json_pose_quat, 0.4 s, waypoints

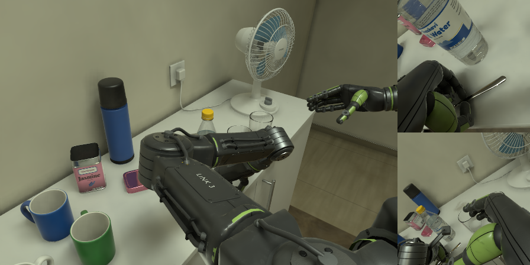R 527 -75 235, -21 91 -37, 98 22 0, 93, tips 15 -7 125, 21 101 126, 4 100 125, -13 101 122, -28 99 105. L 504 170 0, -1 1 -100, -41 -91 0, 0, tips 17 -34 106, 19 -52 107, 6 -44 74, -10 -40 66, -21 -39 59. Camera -72 346 585, 83 -13 -55, -15 -99 2
{"right": {"position": [0.527, -0.075, 0.235], "rotation": [0.440, -0.517, -0.646, -0.348], "gripper": 0.093, "thumb": [0.015, -0.007, 0.125], "index": [0.021, 0.101, 0.126], "middle": [0.004, 0.100, 0.125], "ring": [-0.013, 0.101, 0.122], "little": [-0.028, 0.099, 0.105]}, "left": {"position": [0.504, 0.170, 0.000], "rotation": [0.001, -0.978, 0.209, 0.007], "gripper": 0.000, "thumb": [0.017, -0.034, 0.106], "index": [0.019, -0.052, 0.107], "middle": [0.006, -0.044, 0.074], "ring": [-0.010, -0.040, 0.066], "little": [-0.021, -0.039, 0.059]}}

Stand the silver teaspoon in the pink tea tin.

{"right": {"position": [0.527, -0.076, 0.235], "rotation": [0.439, -0.518, -0.646, -0.348], "middle": [0.004, 0.100, 0.126], "little": [-0.028, 0.101, 0.104]}, "left": {"position": [0.503, 0.172, 0.001], "thumb": [0.018, -0.043, 0.102], "index": [0.021, -0.043, 0.101], "middle": [0.006, -0.044, 0.072], "ring": [-0.010, -0.040, 0.064], "little": [-0.021, -0.039, 0.058]}}
